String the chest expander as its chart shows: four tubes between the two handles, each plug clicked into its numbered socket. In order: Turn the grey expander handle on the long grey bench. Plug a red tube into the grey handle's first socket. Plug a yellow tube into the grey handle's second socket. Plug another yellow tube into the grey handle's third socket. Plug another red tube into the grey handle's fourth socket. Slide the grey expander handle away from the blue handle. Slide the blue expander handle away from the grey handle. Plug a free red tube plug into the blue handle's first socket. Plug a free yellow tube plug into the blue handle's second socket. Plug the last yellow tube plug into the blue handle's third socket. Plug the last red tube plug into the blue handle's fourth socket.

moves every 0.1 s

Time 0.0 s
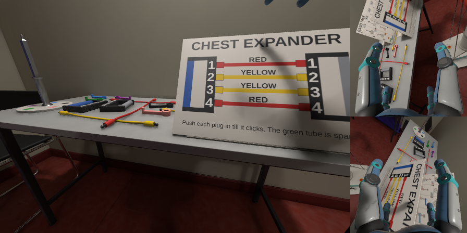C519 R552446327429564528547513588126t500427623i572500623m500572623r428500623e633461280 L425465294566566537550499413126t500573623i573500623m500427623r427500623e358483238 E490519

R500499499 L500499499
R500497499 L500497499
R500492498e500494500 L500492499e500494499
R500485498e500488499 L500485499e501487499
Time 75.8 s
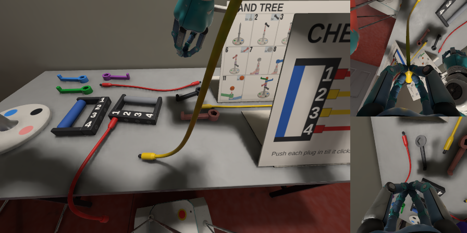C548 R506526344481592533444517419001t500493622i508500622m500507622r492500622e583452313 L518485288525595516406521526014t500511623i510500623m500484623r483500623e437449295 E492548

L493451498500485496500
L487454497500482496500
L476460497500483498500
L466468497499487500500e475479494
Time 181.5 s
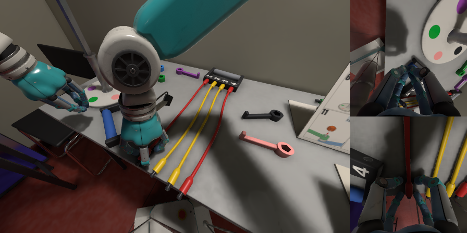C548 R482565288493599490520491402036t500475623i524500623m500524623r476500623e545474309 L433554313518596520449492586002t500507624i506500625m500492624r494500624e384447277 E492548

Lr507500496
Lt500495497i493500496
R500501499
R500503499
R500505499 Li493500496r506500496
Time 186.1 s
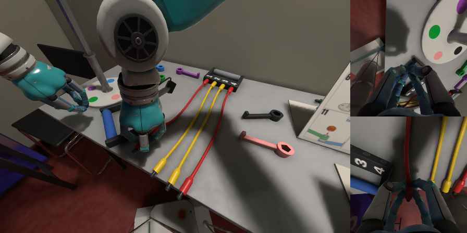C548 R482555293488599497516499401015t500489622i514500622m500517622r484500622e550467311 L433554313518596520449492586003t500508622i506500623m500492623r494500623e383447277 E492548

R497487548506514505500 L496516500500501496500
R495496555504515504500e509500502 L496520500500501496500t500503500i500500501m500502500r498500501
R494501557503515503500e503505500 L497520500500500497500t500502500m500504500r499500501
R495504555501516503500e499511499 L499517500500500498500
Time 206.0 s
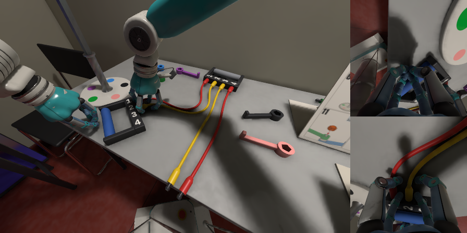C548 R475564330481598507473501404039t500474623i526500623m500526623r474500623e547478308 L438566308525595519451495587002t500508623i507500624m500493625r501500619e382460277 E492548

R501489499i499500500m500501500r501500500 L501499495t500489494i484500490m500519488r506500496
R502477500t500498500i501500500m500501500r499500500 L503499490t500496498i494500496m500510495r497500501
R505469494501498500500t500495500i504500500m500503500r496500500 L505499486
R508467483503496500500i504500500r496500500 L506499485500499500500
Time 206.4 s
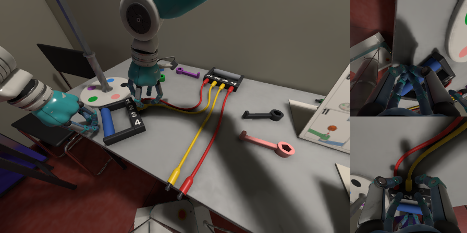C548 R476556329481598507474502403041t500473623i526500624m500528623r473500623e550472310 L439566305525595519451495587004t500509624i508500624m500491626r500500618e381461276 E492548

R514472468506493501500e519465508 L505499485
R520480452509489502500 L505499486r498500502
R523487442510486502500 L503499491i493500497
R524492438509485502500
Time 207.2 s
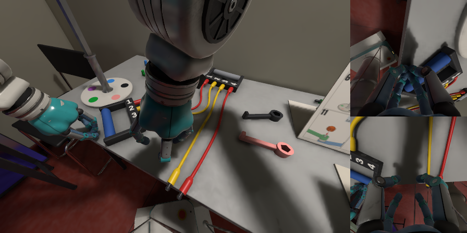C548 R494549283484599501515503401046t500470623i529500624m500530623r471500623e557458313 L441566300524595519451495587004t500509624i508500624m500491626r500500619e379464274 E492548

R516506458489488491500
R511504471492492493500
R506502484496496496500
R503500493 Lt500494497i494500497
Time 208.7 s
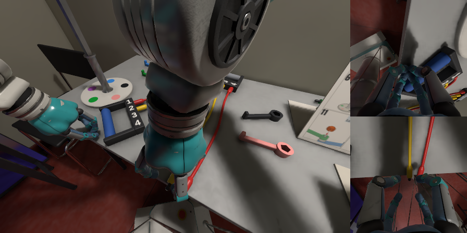C548 R498552272493599490525492404045t500471623i529500624m500529623r471500623e553461312 L441566300524595519451495587004t500509624i508500624m500491626r499500618e379464274 E492548

R505512507t500512500i487500500m500487500
R504513508500502500500t500504499i495500498m500495498r505500498
R503512506t500511495i483500492m500483492r517500492
R503509504500501500500t500503499i495500498m500495498r505500498
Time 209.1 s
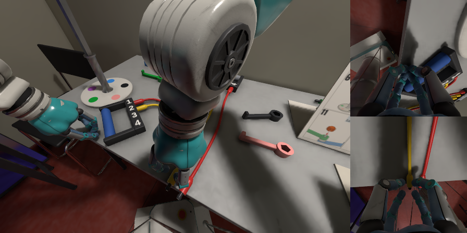C548 R500557275493599490523492403024t500481623i518500623m500518623r482500623e555464313 L441566300524595519451495587004t500509624i508500624m500491626r499500618e379464274 E492548

R502508502t500512495i483500492m500483492r517500492
R501508501t500516491i478500485m500478485r522500485
R500507499t500498503i506500504m500505504r495500504
R500507499t500494503i505500503m500504503r494500504
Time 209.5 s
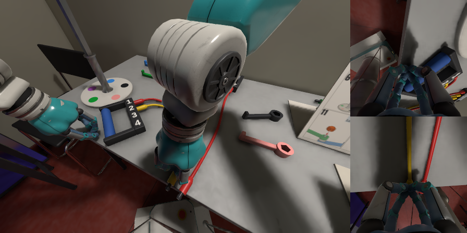C548 R501562276493599490523492403003t500492619i506500618m500507618r494500618e555467312 L441566300524595519451495587004t500509624i508500624m500491626r499500618e379464274 E492548

R500505499t500494503i507500504m500505503r493500504
R500502499t500494501i507500502m500507502r493500502 Lr497500502
R500501499t500494501i509500502m500509502r492500502
R500502500t500494501i508500502m500509502r492500502
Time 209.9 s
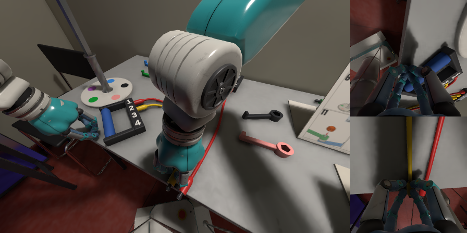C548 R500564276493599490523492403017t500483622i515500622m500513621r485500622e555469312 L441566300524595519451495587004t500509624i508500624m500491626r499500618e379464274 E492548

R500503500t500495501i507500501m500512502r493500501
R500504499t500496501i505500501m500513503r495500501
R501505499t500496500i506500500m500516503r495500500
R501506499t500496500m500517505r496500500
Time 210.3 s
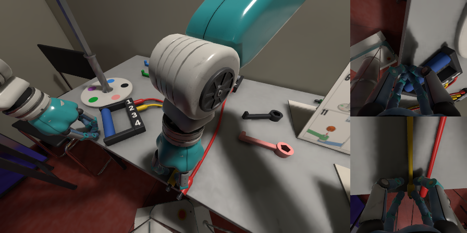C548 R500564277493599490523492403026t500478623i522500623m500516619r478500623e555469312 L441566300524595519451495587004t500509624i508500624m500491626r499500618e379464274 E492548

R500507499t500496500i505500500m500521506r495500500
R499506499m500514504
R500501499m500499500
Rt500503500i496500500m500493499r505500500
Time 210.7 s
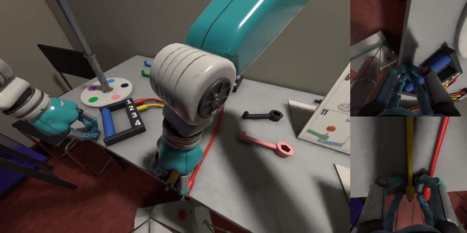C548 R500566277493599490522492403046t500475623i525500623m500534625r474500623e555471312 L441566300524595519451495587004t500509624i508500624m500491626r499500618e379464274 E492548

Rt500504501m500491499
Rm500493499
Rt500504500i496500500m500494499r506500499
Rt500505500i496500501m500494500r506500500
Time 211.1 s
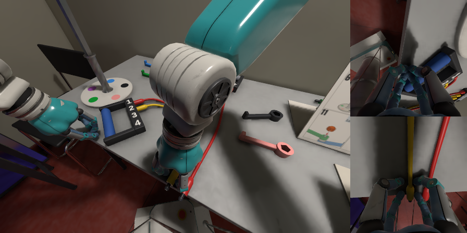C548 R500566277493599491523492403033t500479623i521500623m500525623r479500623e555471312 L441566300524595519451495587004t500509624i508500624m500491626r499500618e379464274 E492548

Rt500505500i496500500m500495500
Rt500505500i495500500m500495500r505500500
Rt500505500i495500500m500499500r501500500
Rt500505500i495500500
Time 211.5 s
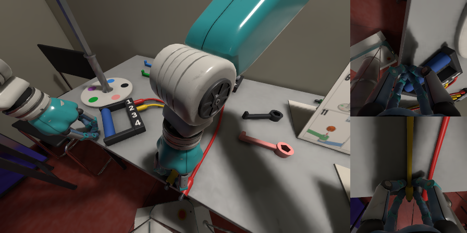C548 R500566277493599490523492403023t500485623i517500623m500522624r483500624e555471312 L441566300524595519451495587004t500509624i508500624m500491626r499500618e379464274 E492548

Rt500505500i495500500r500500499
Rt500505500i495500500
Rt500500499i494500499
Rt500500499i493500499
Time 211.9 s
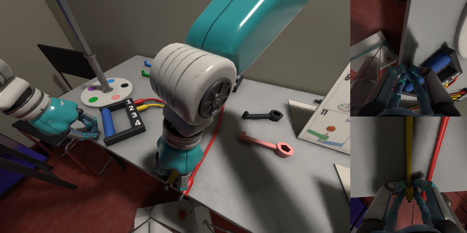C548 R500566277493599490523492403022t500487624i515500624m500522624r482500623e555471312 L441566300524595519451495587004t500509624i508500624m500491626r499500618e379464274 E492548

Rt500502499i496500499m500498499
Rt500513494i484500491m500483493r515500493
Rt500522487i472500480m500471483r528500483
Rt500527480i464500469m500464474r535500473
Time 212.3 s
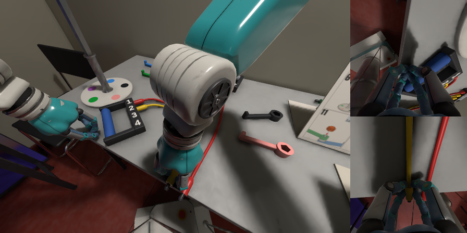C548 R500566277493599490522492403017t500489623i512500623m500519623r484500622e555471312 L441566300524595519451495587004t500509624i508500624m500491626r499500618e379464274 E492548

Rt500526481i465500471m500466475r533500474
Rm500467476
Rr532500476
hold
R500500499
hold
hold
Li494500497
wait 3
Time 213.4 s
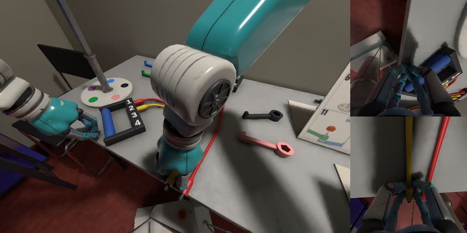C548 R500567277493599490523492403015t500490622i511500623m500518622r485500622e555471312 L441566300524595519451495587004t500509624i508500624m500491626r499500618e379464274 E492548

R500491500
R499480503501501501500
R497469512505503503500t500523485i469500476m500470480r530500479
R495466521508506505500t500519489i475500482m500476486r524500485
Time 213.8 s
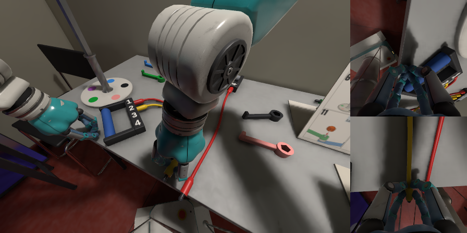C548 R500559279491599493521495402015t500490623i511500623m500518622r485500622e557465313 L441566300524595519451495587004t500509624i508500624m500491626r499500618e379464274 E492548

R490475533507511505500e510477503
R485487544506516504500t500519488
R481496551504518503500 L500499499
R480501552503518503500i474500482
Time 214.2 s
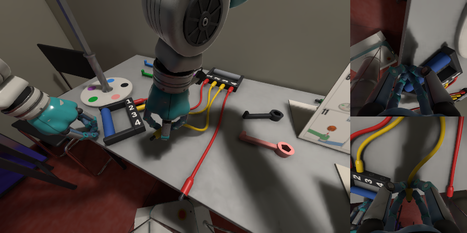C548 R493552300484599505496505400016t500489623i512500623m500518622r485500622e559459313 L441566300524595519451495587004t500509624i508500624m500491626r499500618e379464274 E492548

R480504550502517503500
R481505548501517502500t500520487i473500480m500474484r526500483
R484507543500514500500t500519488i474500482m500476486r524500485
R488510535498510499500
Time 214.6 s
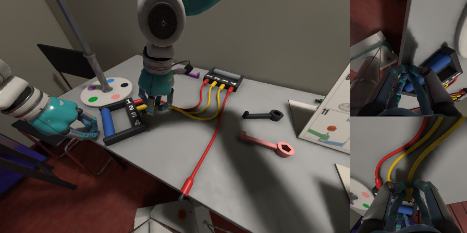C548 R485556320485598509474505404016t500489623i512500623m500518622r485500622e556465313 L441566300524595519451495587004t500509624i508500624m500491626r499500618e379464274 E492548

R492513523498506499500
R495515512499503500500
R497516503500501500500
R498515500
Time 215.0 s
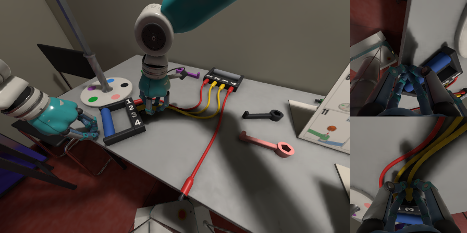C548 R483563325486599508470503405016t500489623i512500623m500518622r485500622e553472311 L441566300524595519451495587004t500509624i508500624m500491626r499500618e379464274 E492548

R499508499
hold
hold
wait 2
R499498499500499501500
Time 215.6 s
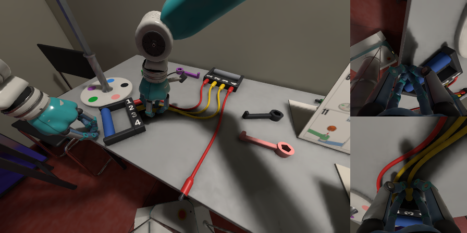C548 R483564325486599508470503405016t500489623i512500623m500518622r485500622e552474311 L441566300524595519451495587004t500509624i508500624m500491626r499500618e379464274 E492548

R497498499499498502500
R496499498
R496499497500500501500 L500498498
R496499496 L499498498
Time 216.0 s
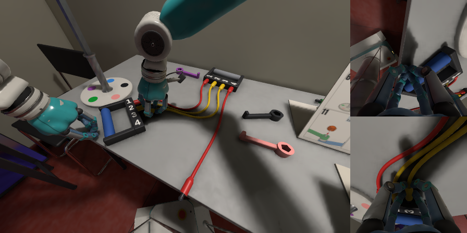C548 R481564324483598507471502404016t500489623i512500623m500518622r485500622e552474311 L441566300524595519451495587004t500509624i508500624m500491626r499500618e379464274 E492548

R496498497
R497498498 L502499500
R497499498e495498499 L504499502
R497499498 L505499503
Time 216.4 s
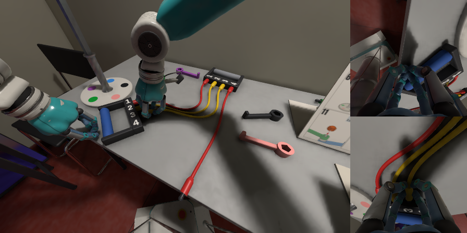C548 R480564323483598507471502404015t500489623i512500623m500518622r485500622e551474310 L441566300524595519451495587004t500509624i508500624m500491626r499500618e379464275 E492548

R496498497 L505499503
R496498497 L505499502
R496499497 L505498502
R496499497 L505498502
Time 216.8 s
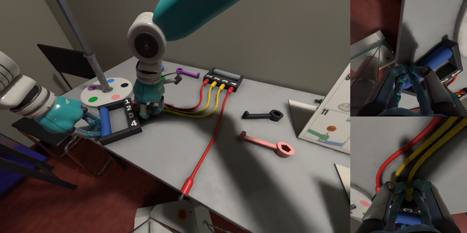C548 R479564323483598507471502404015t500489623i512500623m500518622r485500622e549474310 L443566301524595519451495587004t500509624i508500624m500492626r500500618e381464276 E492548

R496499496t500521486i471500479m500473483r527500482 L506498503r496500502
R495498496t500523484i468500475m500470480r530500479 L507499504i494500497
R495498496t500525481i466500471m500467476r532500475 L508499504t500485491i481500487m500525484r508500494
R493499494 L508499505t500476484i469500474m500536471r520500484
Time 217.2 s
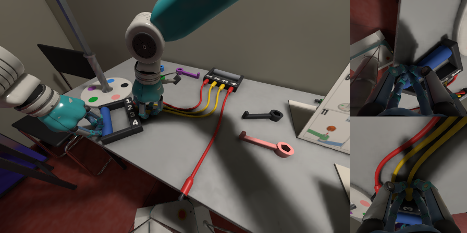C548 R478564323484598508471503404015t500490623i512500623m500518622r485500622e548474310 L444566302524595519450495587003t500508624i508500624m500492625r500500617e382464277 E492548

R492499493 L509498505t500473479i464500466m500540462r525500478
R491498492 L510498506i464500467m500539463
R491498492t500525482 L511498507t500474480r524500479
R491498491 Li463500467r524500480
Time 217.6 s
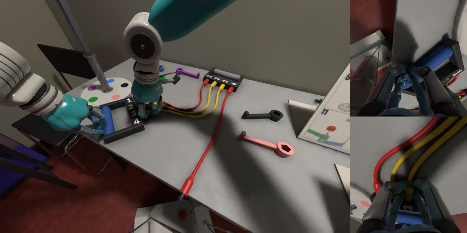C548 R478564323485598509470504405015t500490623i512500623m500518622r485500622e548475310 L445566303523596518450495587000t500507623i508500624m500494625r502500616e383464278 E492548

hold
hold
R493498493500499501500t500521486i470500478m500472482r528500481 L503498502i462500466
R496498495500500500500t500520487i473500480m500475484r525500483 L498498499r524500480
R500498498500500500500t500514491i479500486m500479489r520500488 L493498495
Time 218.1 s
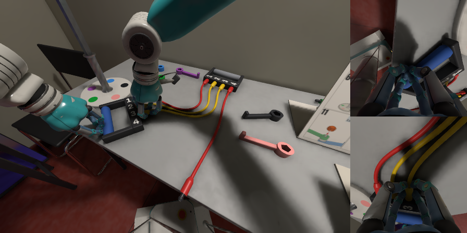C548 R477564323485598509470504405015t500490623i512500623m500518622r485500622e547474309 L444566302524595519451495587000t500507623i508500624m500494625r502500616e382464277 E492548

R504498502t500502498i494500496m500491497r507500497 L490499493
R505499503t500487500i511500500m500506501r492500501 L492499495
R503499501t500485500i513500500m500507501r490500501 Li461500465
Rt500485500i513500500m500508501r489500501
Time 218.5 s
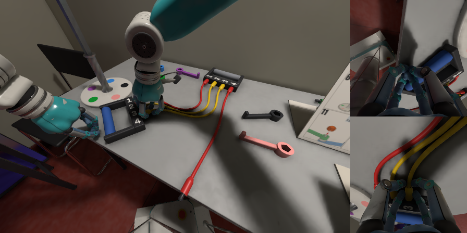C548 R478564323485598509470504405028t500480623i518500623m500521623r480500623e548474310 L442566301524595519451495587000t500507623i509500624m500494625r503500617e380464275 E492548

Rt500493500i508500500 L500499499
Rt500499500i503500500m500502500r498500500 Lr524500479
R500496500 L500499498
R501486500t500502500i499500500m500499500 L502499492500501500500t500479485i467500474m500533473r518500487
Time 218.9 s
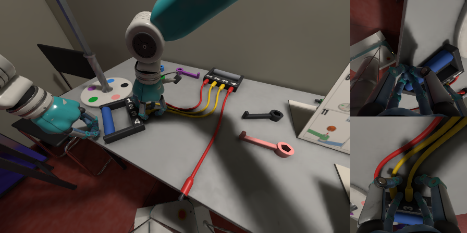C548 R479564324485598509470504405038t500474623i526500623m500526623r474500623e549474310 L442566301524595519451495587000t500507623i509500624m500494625r503500617e380464275 E492548

R503475499t500496500i504500500m500504500r496500500 L503498485t500485491i474500484m500525483r511500495
R506468491502498501500r496500500e511473507 L503498483500502500500t500491496i484500492m500516491r503500501
R511467480503495501500e515469507 L503499485500502500500t500495498i490500496m500509495r497500504
R518475464505491502500e516469505 L502499491i490500495r497500502
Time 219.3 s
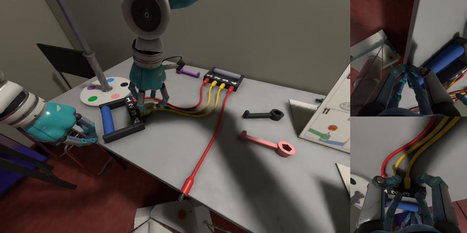C548 R481551320484598511474506404045t500471623i529500623m500529623r471500623e553463312 L443565295525595518453495588003t500509624i509500626m500492626r502500618e378465273 E492548

R523483451507488503500e516477503 Li490500495m500511494
R526489443507486503500 Lr497500502
R527493441505486502500 Lr497500502
R526498442497485497500 L499499499
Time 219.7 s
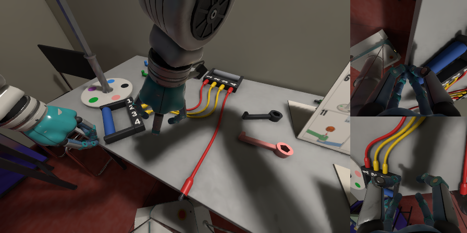C548 R492548297477596517492515401046t500470623i530500623m500529623r470500623e560457314 L443567294525595518453495588004t500509624i509500625m500492626r502500618e378466273 E492548

R525502443490485492500
R523505448487486490500
R521507452487487490500
R516506464490489492500
